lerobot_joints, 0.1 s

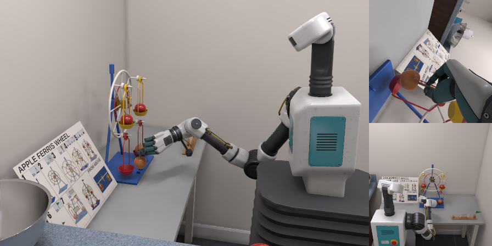R joints 25 14 106 55 -60 -110, 641 -191 142, 94 1 -35, 0 100 1, 0, tips 16 37 124, 17 54 126, 7 44 67, -10 42 59, -21 40 53. Torso joints 258. Base. Camera 270 1072 738, 14 -93 -34, -98 -17 4
{"j1.pos": 24.9, "j2.pos": 14.2, "j3.pos": 106.3, "j4.pos": 55.2, "j5.pos": -59.5, "j6.pos": -109.7, "grip.pos": 0, "thumb_x.pos": 16.4, "thumb_y.pos": 37.4, "thumb_z.pos": 123.7, "index_x.pos": 16.7, "index_y.pos": 54.0, "index_z.pos": 125.6, "middle_x.pos": 6.7, "middle_y.pos": 44.5, "middle_z.pos": 66.8, "ring_x.pos": -9.6, "ring_y.pos": 41.8, "ring_z.pos": 59.1, "little_x.pos": -21.3, "little_y.pos": 40.3, "little_z.pos": 53.2, "t1.pos": 257.8, "forward.pos": 0.0, "left.pos": 0.0, "turn_left.pos": 0.0}

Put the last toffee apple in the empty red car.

{"j1.pos": 25.5, "j2.pos": 14.1, "j3.pos": 105.4, "j4.pos": 55.4, "j5.pos": -59.5, "j6.pos": -110.1, "grip.pos": 0, "thumb_x.pos": 17.0, "thumb_y.pos": 42.2, "thumb_z.pos": 122.1, "index_x.pos": 17.0, "index_y.pos": 49.1, "index_z.pos": 123.2, "middle_x.pos": 6.7, "middle_y.pos": 44.5, "middle_z.pos": 66.7, "ring_x.pos": -9.8, "ring_y.pos": 41.1, "ring_z.pos": 59.0, "little_x.pos": -21.0, "little_y.pos": 40.3, "little_z.pos": 53.1, "t1.pos": 257.8, "forward.pos": 0.0, "left.pos": 0.0, "turn_left.pos": 0.0}
